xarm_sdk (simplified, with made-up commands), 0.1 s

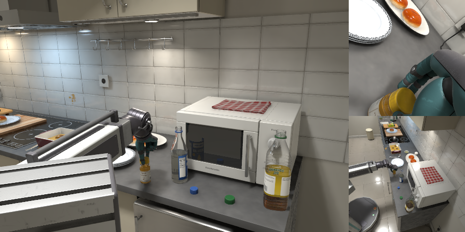R 553 -361 102, 0 0 -100, 92 -38 0, 30, tips 13 22 121, 25 66 123, 6 68 122, -8 29 64, -17 31 56. Camera -474 -201 565, 93 -26 -27, -28 -96 -2
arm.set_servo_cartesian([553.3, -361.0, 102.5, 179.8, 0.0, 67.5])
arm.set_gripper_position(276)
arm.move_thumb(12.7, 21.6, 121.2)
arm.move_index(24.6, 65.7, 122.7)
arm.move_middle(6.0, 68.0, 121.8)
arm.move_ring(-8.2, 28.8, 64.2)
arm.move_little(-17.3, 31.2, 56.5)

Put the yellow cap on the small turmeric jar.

arm.set_servo_cartesian([552.5, -361.6, 95.0, 179.4, 0.4, 46.5])
arm.set_gripper_position(141)
arm.move_thumb(18.2, 48.6, 112.0)
arm.move_index(22.2, 51.8, 118.9)
arm.move_middle(5.5, 56.0, 117.7)
arm.move_ring(-8.5, 29.0, 62.5)
arm.move_little(-16.2, 30.8, 57.5)
